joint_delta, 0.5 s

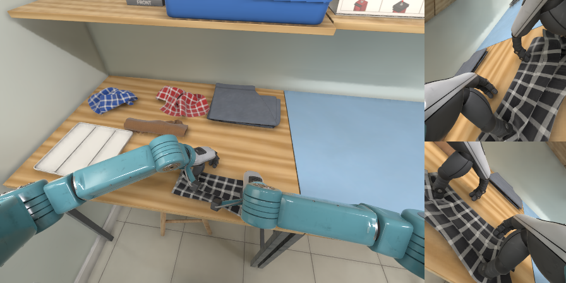R joints 56 23 -85 116 12 -97 91, 421 -51 795, 1 0 -100, 100 -10 1, 70, tips 15 4 124, 21 88 125, 4 91 125. L joints 45 33 -60 108 29 -65 32, 485 84 796, 1 -1 -100, -86 51 -1, 70, tips 15 -2 124, 21 -87 125, 4 -87 125. Torso joints 280. Base. Head 9 49. Camera 156 11 1332, 65 10 -75, 15 -99 0

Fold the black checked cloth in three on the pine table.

R494500496505494495504512t499492500i500504500m499504500 L491510500511495504503510t499505500i500495500m500495500 B500500500
